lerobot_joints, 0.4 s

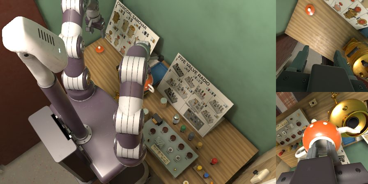R joints -44 13 28 93 0 46 -119, 338 77 385, -1 -1 -100, 29 96 -2, 25. L joints 46 20 33 86 0 41 -21, 343 487 333, 0 1 -100, 43 -90 0, 66. Torso joints 880. Base. Camera -80 -439 1483, 28 37 -88, 78 -62 -2
{"right_j1.pos": -43.9, "right_j2.pos": 13.3, "right_j3.pos": 28.0, "right_j4.pos": 93.1, "right_j5.pos": -0.4, "right_j6.pos": 46.2, "right_j7.pos": -118.8, "right_grip.pos": 26, "left_j1.pos": 46.4, "left_j2.pos": 20.4, "left_j3.pos": 32.7, "left_j4.pos": 85.8, "left_j5.pos": -0.3, "left_j6.pos": 40.5, "left_j7.pos": -21.0, "left_grip.pos": 71, "t1.pos": 879.7, "forward.pos": 0.0, "left.pos": 0.0, "turn_left.pos": 0.0}

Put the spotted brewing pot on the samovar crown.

{"right_j1.pos": -43.8, "right_j2.pos": 13.3, "right_j3.pos": 28.0, "right_j4.pos": 93.0, "right_j5.pos": -0.3, "right_j6.pos": 46.4, "right_j7.pos": -118.9, "right_grip.pos": 33, "left_j1.pos": 46.3, "left_j2.pos": 20.5, "left_j3.pos": 32.7, "left_j4.pos": 85.8, "left_j5.pos": -0.3, "left_j6.pos": 40.6, "left_j7.pos": -20.9, "left_grip.pos": 71, "t1.pos": 879.8, "forward.pos": -0.6, "left.pos": 17.1, "turn_left.pos": 0.1}
